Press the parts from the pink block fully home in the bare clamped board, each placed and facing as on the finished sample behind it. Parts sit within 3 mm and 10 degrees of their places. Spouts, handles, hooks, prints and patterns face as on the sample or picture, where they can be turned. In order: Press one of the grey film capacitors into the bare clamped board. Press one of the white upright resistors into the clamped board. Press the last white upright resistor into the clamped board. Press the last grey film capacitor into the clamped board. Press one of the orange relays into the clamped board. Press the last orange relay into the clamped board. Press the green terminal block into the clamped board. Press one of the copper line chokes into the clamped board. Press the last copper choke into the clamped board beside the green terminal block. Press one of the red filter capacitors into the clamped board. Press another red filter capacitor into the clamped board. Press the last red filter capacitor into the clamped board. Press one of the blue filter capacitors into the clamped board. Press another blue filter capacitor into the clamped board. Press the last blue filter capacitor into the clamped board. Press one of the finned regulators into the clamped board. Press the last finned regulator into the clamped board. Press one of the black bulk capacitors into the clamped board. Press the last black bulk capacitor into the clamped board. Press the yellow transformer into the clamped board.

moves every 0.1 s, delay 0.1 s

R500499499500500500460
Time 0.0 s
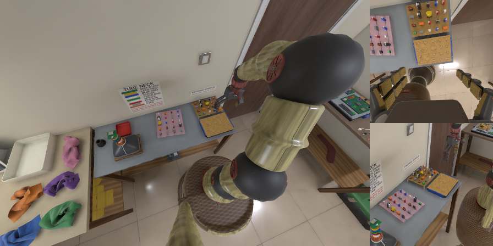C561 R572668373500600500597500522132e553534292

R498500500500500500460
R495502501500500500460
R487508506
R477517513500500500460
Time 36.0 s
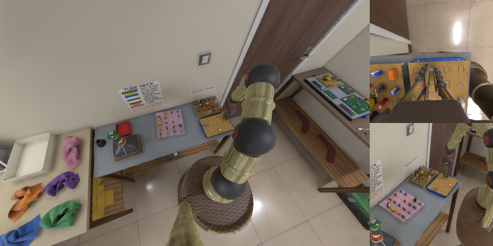C561 R596736395506600503532500405009e572579340

hold
hold
R499507497
R499502498
R499499498
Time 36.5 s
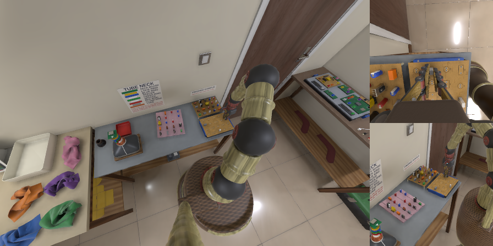C561 R595736395507600502532500405009e572579340

R499497499
hold
hold
R499497499500500500510
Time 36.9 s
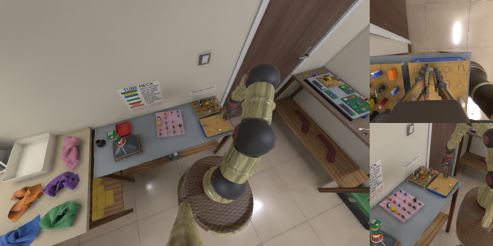C561 R595736394506600502532500405009e572578338

hold
R499498499
Re500499506
hold
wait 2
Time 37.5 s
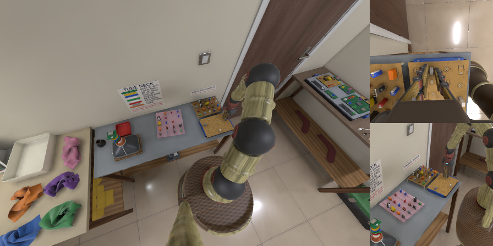C561 R595736394506600502532500405019e572578339

hold
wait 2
R499492499
R499485499
R496474498500498500500
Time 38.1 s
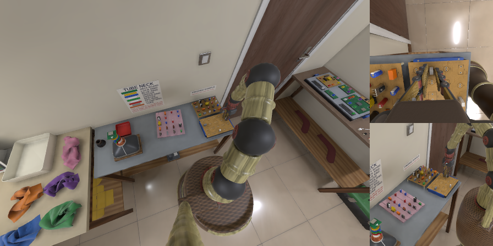C561 R595735394506600502532500405019e572577339

R490469496500495500500
R477475493500490500500
R464487489499486500504
R454495487499485499500
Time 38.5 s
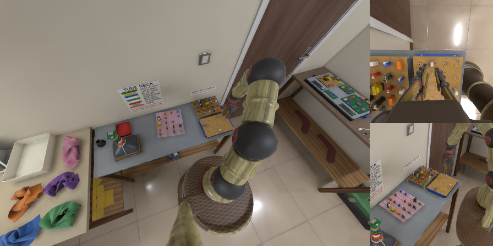C561 R590725393506600503539500408019e567569334

R449498487499485500500
R447499485499484500500
R447499484499484501500
R447498484499485501500
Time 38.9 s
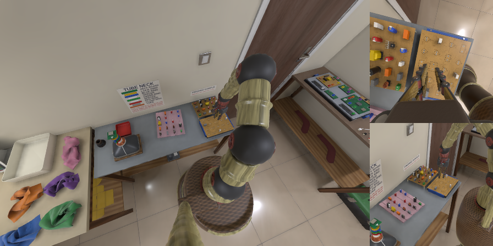C561 R570724387507600503559498419023e556565331

R447498485499485501500
R447499485499485501500
R447499486499485501500
R447499485499484501500
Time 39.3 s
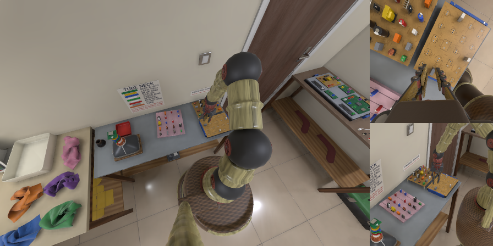C561 R547724382506600503576498435023e544562329

R447499485499484502500
R448499485499485502500
R448499485498485502500
R448499486498484501500
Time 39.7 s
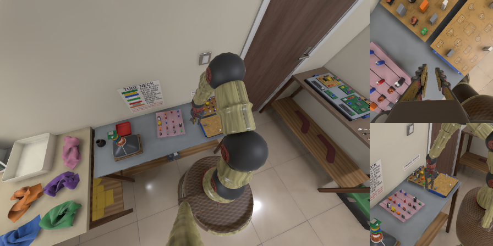C561 R525724376505600503589497454023e531561326

R448499486499484501500
R447499485499485502500
R448498485499485502500
R448498486499485502500
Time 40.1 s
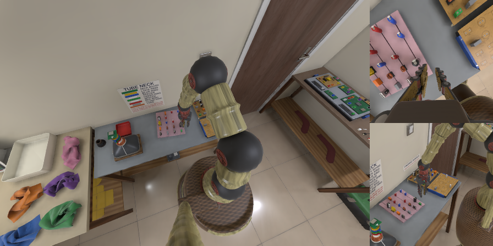C561 R502724370504600502597497476023e518561323

R448498486499485502500
R449499486498485502500
R451500486498484502500
R460504489499485502500
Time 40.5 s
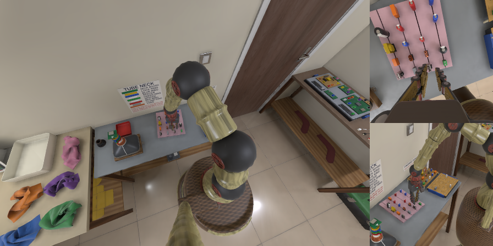C561 R480724364503600501600498499023e506563319

R471509492499488502500
R485512496499493502500
R495511499499497502500
R500506500
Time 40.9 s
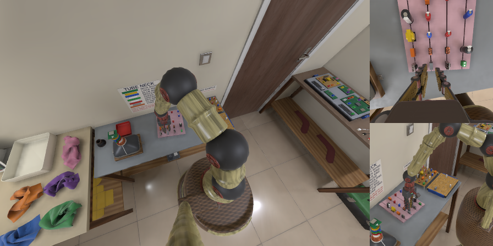C561 R467727361501600500599499517023e499567319

hold
hold
hold
hold
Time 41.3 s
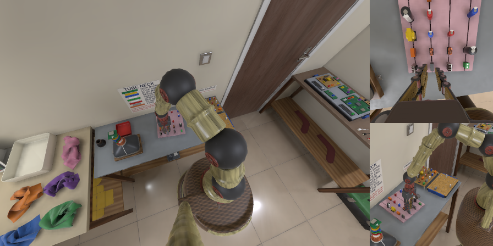C561 R466729360500600500598500517023e498568319

hold
R502498500
R503499500
R503499500
Re495500504
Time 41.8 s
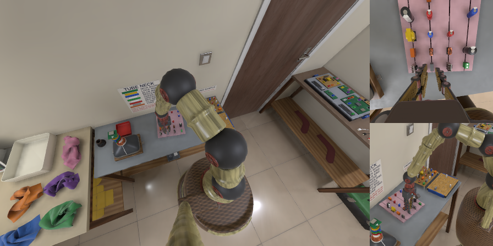C561 R467729361500600500598500517023e498568320

hold
hold
R501502499
R501507499
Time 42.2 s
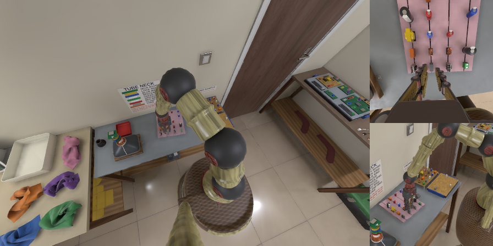C561 R467730361500600500598500517023e498568320

R501513499
R501515499
R501514499
R501510499501500500477
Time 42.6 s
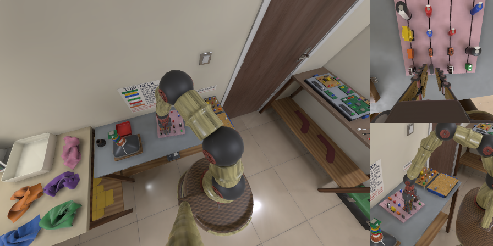C561 R467735361500600499598500517023e496572322

R501506499
R501502500
hold
hold
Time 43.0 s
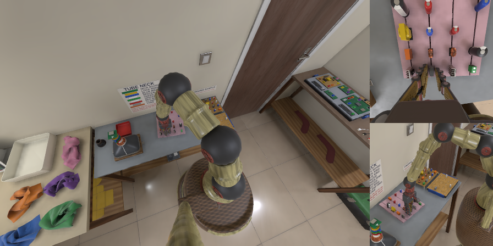C561 R467739361500600500598500517018e495575323

R501499499
hold
hold
R501493499
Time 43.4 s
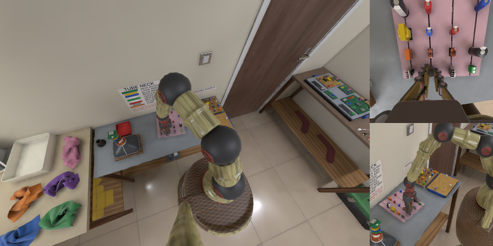C561 R467739361500600500598500517011e495575324

R501485499
R501470500
R504460499500499500500
R513463499499495500500
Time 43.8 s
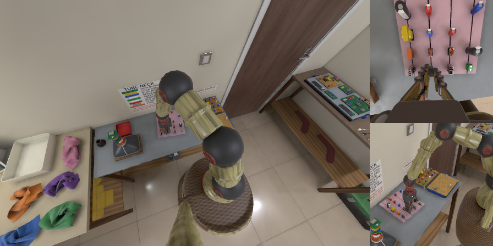C561 R467733360500600501598500517011e497570321

R525475499499490500500
R539487500500483500500
R550495501500477499500
R556499500500473499500
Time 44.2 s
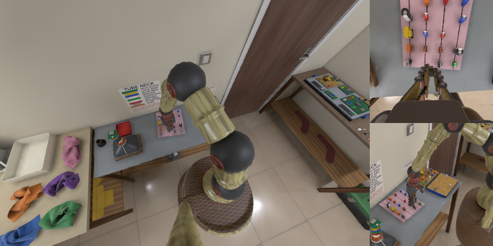C561 R477722361499600500595501532011e506561317

R557499499500471499500
R557498499500471499500
R557499499501472499500
R557499500501472499500
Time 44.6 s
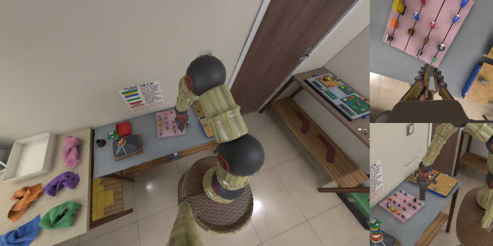C561 R500722361499600500574501567011e519558319

R557499500500471499500
R557499499500471499500
R557499500501471499500
R557499500501471499500
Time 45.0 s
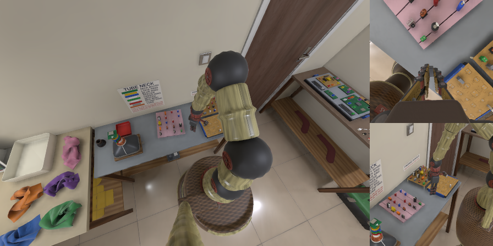C561 R524722360499600500539501592011e533556320

R557499499500471498500
R557499500500472498500
R556499500500473499500
R551501500501476499500
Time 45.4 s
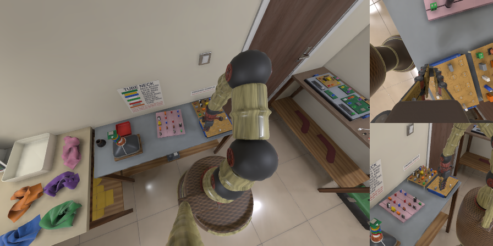C561 R547722360499600500498500600011e547556321

R543504500501481499500
R527514500500488498500
R513523500500494498500
R503523500
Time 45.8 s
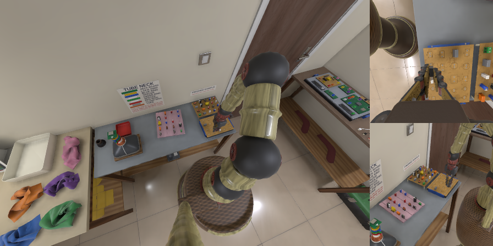C561 R564725361499600500470500595011e557558322

R500515499
R500505499
R500500499
hold
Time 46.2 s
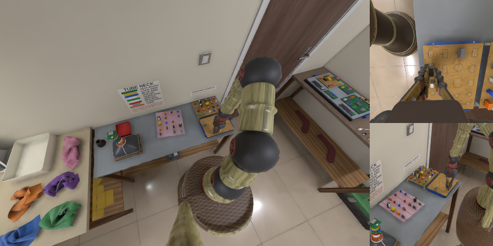C561 R566732360500600500468500595011e559564326

hold
hold
hold
R499499498
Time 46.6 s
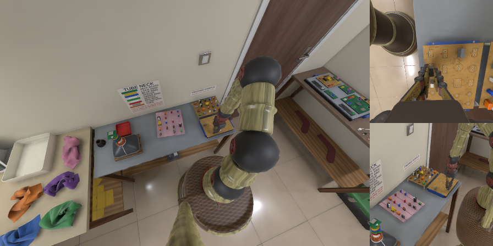C561 R566732361500600500468500595011e559564327

R498499498
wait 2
R500498499
hold
R500499499
R500502499
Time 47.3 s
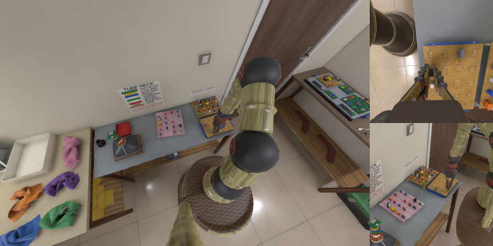C561 R565732360500600500468500595011e558564327

R500504499
R499505499
R499505499
R500505498
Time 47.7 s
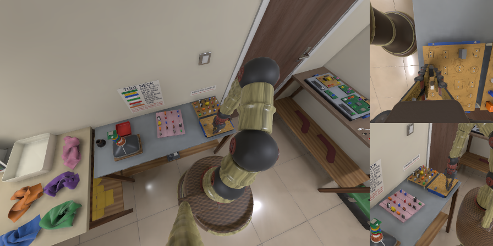C561 R565734360500600500468500595011e559565328

R500507497
R500511497
R499514496
R499516496
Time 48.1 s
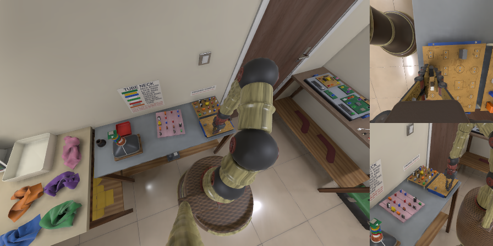C561 R566735361500600501468499595011e559566330

R499513495
hold
hold
R499507496
